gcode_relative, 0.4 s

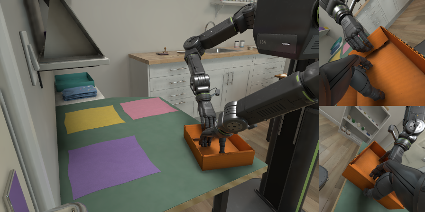R 378 6 35, 0 3 -100, 13 99 3, 34, tips 13 19 104, 17 65 105, 3 66 105, -10 63 102, -23 64 92. L 418 122 15, 1 0 -100, -8 100 0, 71, tips 13 2 104, 18 -80 105, 3 -81 105, -10 -81 102, -23 -80 90. Base. Camera 768 672 435, -24 -90 -37, -97 26 -1

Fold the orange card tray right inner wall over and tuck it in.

T1 G91 G1 X0.1 Y0.3 Z-5.9 A-6.7 B1.0 C0.0 S23.6
T1 M100 (thumb) 0.1 1.5 0.0
T1 M100 (index) 0.0 -2.1 0.0
T1 M100 (middle) 0.0 -1.5 0.0
T1 M100 (ring) 0.0 -1.2 -0.1
T1 M100 (little) -0.1 -1.8 0.0
T2 G91 G1 X0.0 Y0.0 Z0.0 A0.0 B0.0 C0.0 S74.2
T2 M100 (middle) 0.3 0.9 1.0
